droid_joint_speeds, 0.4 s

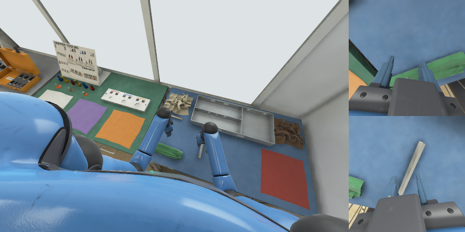R joints -23 2 94 0 -96 -6, 420 -70 64, 0 0 -100, 49 -87 0, 40. L joints -6 -1 102 0 -100 -34, 426 177 83, 0 -1 -100, -65 -76 1, 54. Torso joints 806. Base. Camera 95 20 896, 49 15 -86, 29 -96 0

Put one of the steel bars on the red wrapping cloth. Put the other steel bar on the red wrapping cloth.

[0.01, 0.00, -0.01, 0.00, 0.02, 0.38, 0.66, 0.05, 0.34, -0.46, 0.00, 0.13, -0.74, 0.50, 0.000, 0.000, 0.000, 0.000]
